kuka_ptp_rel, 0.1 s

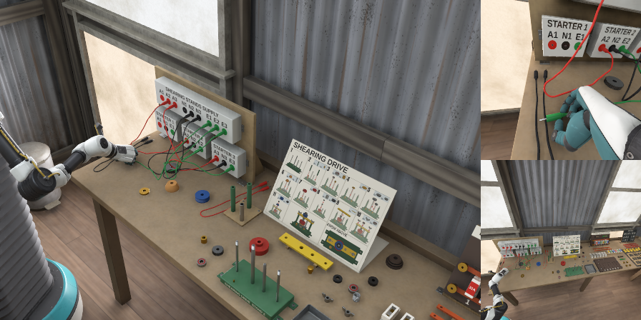R joints -16 39 102 9 -44 83, 424 -442 -4, 38 29 -88, 62 -79 0, 6, tips 18 31 106, 18 61 108, 7 43 74, -10 40 66, -21 39 59. Torso joints 397. Base. Camera -1045 -1499 1271, 76 28 -59, 34 -94 0

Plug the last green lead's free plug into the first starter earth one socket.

GRIP(5.9)
SET_thumb({thumb_x 0.0, thumb_y -4.6, thumb_z 0.0})
SET_index({index_x -0.2, index_y 1.9, index_z 0.0})
